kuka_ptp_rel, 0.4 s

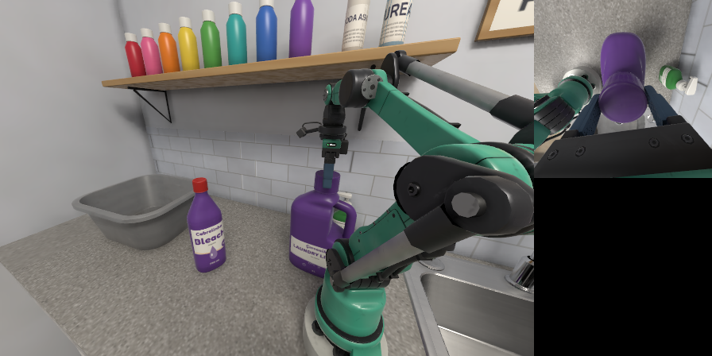R joints 64 -31 66 -1 89 108, 77 -165 277, -1 -2 -100, 14 -99 2, 56. Camera 39 256 427, 40 -85 -35, -91 -42 0

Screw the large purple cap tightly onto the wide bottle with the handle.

PTP_REL {A1 -0.34, A2 -9.97, A3 -5.99, A4 0.56, A5 0.24, A6 1.49}
GRIP(46.4)
